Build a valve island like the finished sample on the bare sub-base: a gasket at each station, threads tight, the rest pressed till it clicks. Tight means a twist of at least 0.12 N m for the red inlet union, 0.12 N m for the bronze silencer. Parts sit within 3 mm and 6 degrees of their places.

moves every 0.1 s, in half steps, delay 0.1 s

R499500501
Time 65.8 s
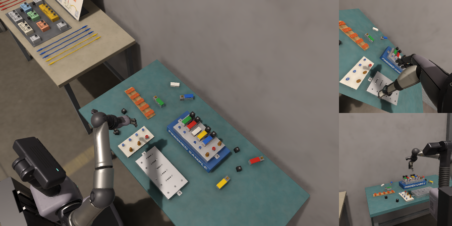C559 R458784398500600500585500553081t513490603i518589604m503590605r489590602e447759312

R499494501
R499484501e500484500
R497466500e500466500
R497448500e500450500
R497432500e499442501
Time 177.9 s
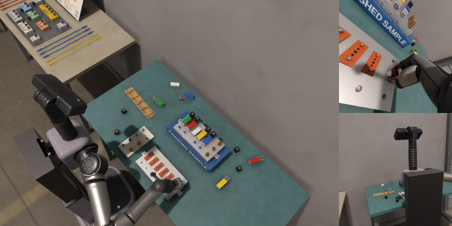C559 R521857349501600500597499526007t511526603i513554606m506537553r491536547e449801286

R501500501500656494500
R501500499498656496500
R501500499496656496500
R500500497496656496500t505516495
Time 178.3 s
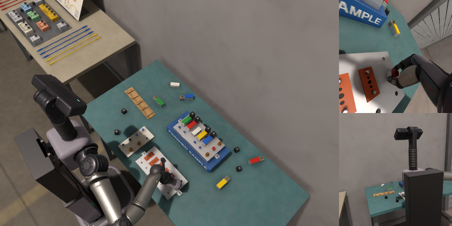C559 R521857349501600501586499449007t511526604i513554605m506537553r491536547e467796294

R500500497494658497500
R500500497494656497500
R499500499496640499500
R499500501497616500500
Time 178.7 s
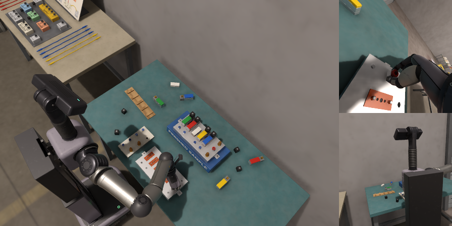C559 R522857348501600498533498405008t513525604i513552605m506537553r491536547e482784308

R499500501497580500500
hold
hold
R499500501500508500500
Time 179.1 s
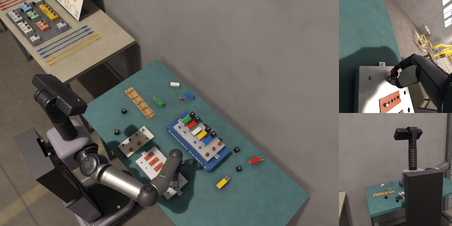C559 R522857348500600497490497401008t513525604i513552605m506537553r491536547e488780318

R499500501500504500500
hold
hold
R499500501500494500500t502516495i502485495
R499500501500486500500t501507498i501494498
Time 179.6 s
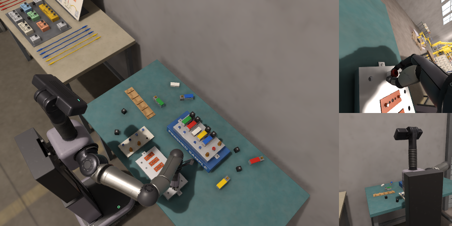C559 R522857348500600497489497401008t513525604i513552605m506537553r491536547e488780318

R499500501500466500500t500499500i500501500
R499500501499442501500t500498500i500502500
R497500500500410503500t500497500i500502500
R497500500499382504500t500496500i500503500
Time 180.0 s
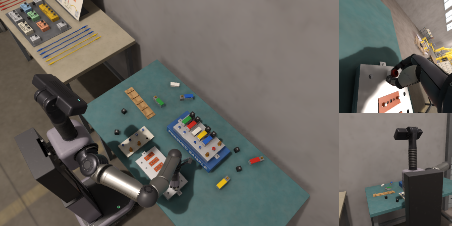C559 R522857348500600497507497400011t513523604i513555605m506537553r491536547e486780314

R497500500499362504500t499495500i500505500m500499503r500499503
R497498503499352504500t499495500m500499506r500499504e397596382
R496498504500348503500m499499507r500499504
R497498506500348503500t499500500r500499505e349626397
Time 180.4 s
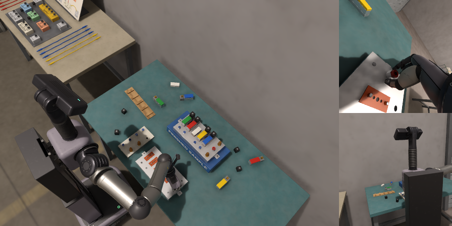C559 R522857348499600497569499428018t513517604i513559605m506536557r491535550e473791299

R499496501499348501500t500501500m499500504
R500496497497348500500t500502500m500500502r500499504
R501498496500350500500m500500502
R500498494500352500500
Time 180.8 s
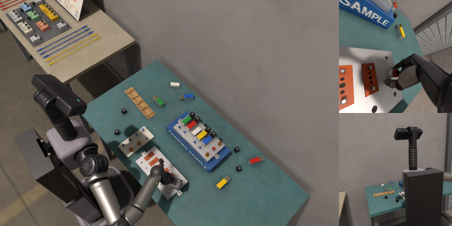C559 R521857349498600497599502489018t512518604i513560605m505536561r491534554e457803290

R501498496501356501500
R503498497503362500500m500501501
R506498500503364503500
R506498503503362503500
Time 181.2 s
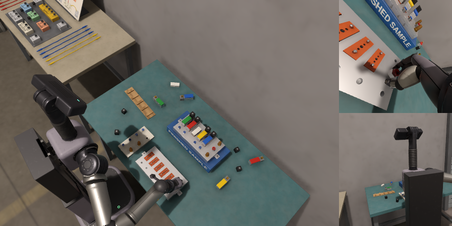C559 R521857348499600495579504561018t513518604i512561605m505536562r491534555e449802286

R504498504503356506500
R502498504503350506500i501499500
R500498506503348506500
R499498504503346506500
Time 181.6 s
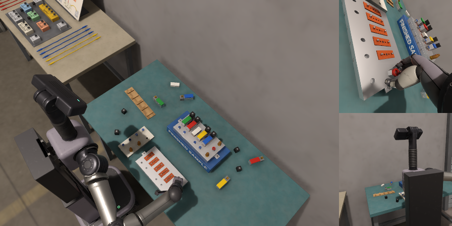C559 R521857348500600495519505598018t513518604i512560605m505537562r491534555e458798289

R499496504502346507500
R500496503500346508500
R500496503499346507500
R500496503499346507500
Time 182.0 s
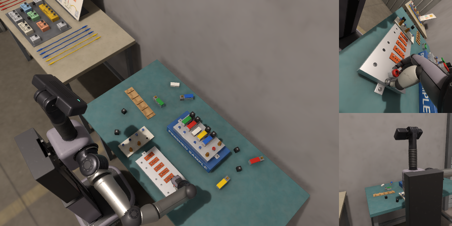C559 R521857348501600496443504582017t513518604i513560605m505537563r491534555e475790300

R499496504499346507500i499500500
R499496504499346507500
R499496504499358507500
R497498503500378506500e525490546
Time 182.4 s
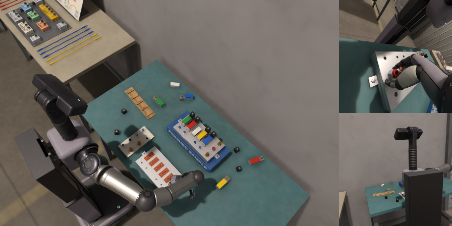C559 R522857348501600497401502516018t513518604i513560605m505537563r491534555e487783315

R499498501499412504500
R499498501500446503500
hold
R499498501
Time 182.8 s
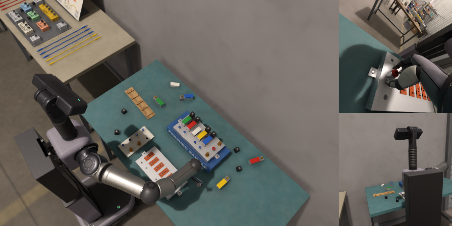C559 R522857348500600497408499462018t513518604i512560605m505537563r491534555e490782321

hold
hold
hold
R499496501501502501500t500504500i500495500
R499492501504502501500
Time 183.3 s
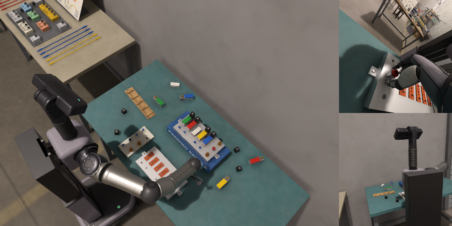C559 R522857348500600497409499458018t513519604i512560605m505537563r491534555e490782321

Rt500504500i500495500
R499494501504504501500t500504500i500494500
R499496501501522501500t500504500i501494500
R499498501500548500500i500499499
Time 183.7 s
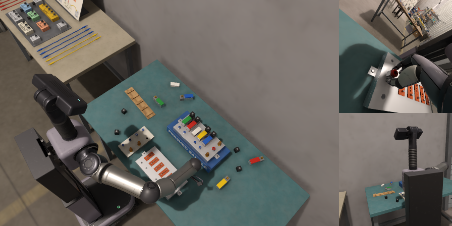C559 R522856348499600499408499460010t513524604i512555606m505537563r491534555e490782321

R499500501499586499500t500500499i501496499
R499500501499618499500t501507498i501490497m500500499r500500499
R499498499499640499500t502513496i503482495m500500497r500500497
R500498500499650499500t502518495i503480493
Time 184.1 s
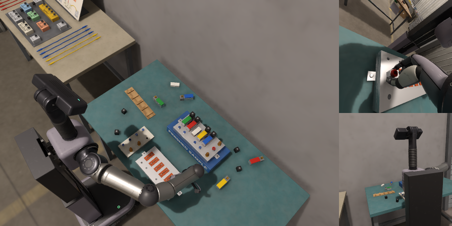C559 R521856348499600499400499501009t512524604i513554606m505537562r491534555e489783318

R500498500499652499500m500500497
R500498500500654500500t503517495m500500497r500500498
R499498501501654499500i503480492r500500498
R499500501501656499500m500500497r500500498
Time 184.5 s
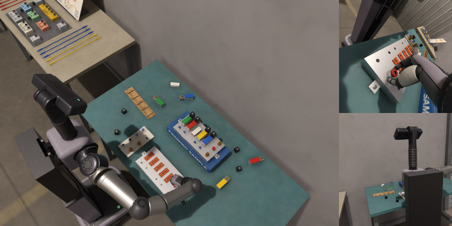C559 R521856348499600498438501578007t512525604i513553606m505537558r491534551e477788302

R499500501501656499500r500500498
R499500501501656499500
R500498500500652497500i503481493m500500498r500501498
R500498500500648497500
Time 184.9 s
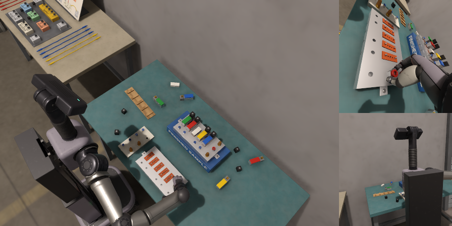C559 R521857348498600498513502599008t512525604i513553605m505537556r491534549e459798290

R499498499500640497500
R497498500501634496500t503517494m500500498r500501498e439522480
R497500500500634497500e453552494
R499500501498640496500
